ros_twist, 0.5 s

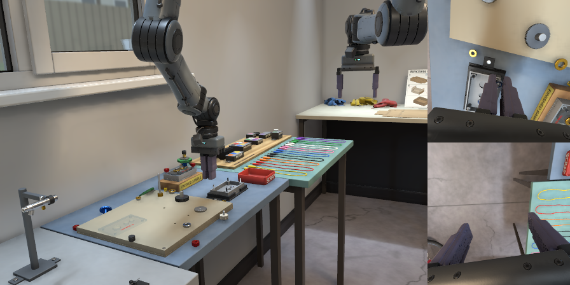R 508 -95 1099, 0 0 -100, 0 100 0, 94. L 237 318 880, -1 1 -100, 8 100 1, 12. Base. Camera -828 -188 1239, 89 40 -21, 40 -91 -6

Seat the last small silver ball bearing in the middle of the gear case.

right_twist: {linear: {x: 0.000, y: 0.000, z: 0.000}, angular: {x: 0.00, y: 0.00, z: 0.00}}
right_gripper: {position: 0.094}
left_twist: {linear: {x: 0.131, y: -0.063, z: -0.067}, angular: {x: 0.00, y: 0.01, z: -0.09}}
left_gripper: {position: 0.000}
cmd_vel: {linear: {x: 0.000, y: 0.000}, angular: {z: 0.000}}
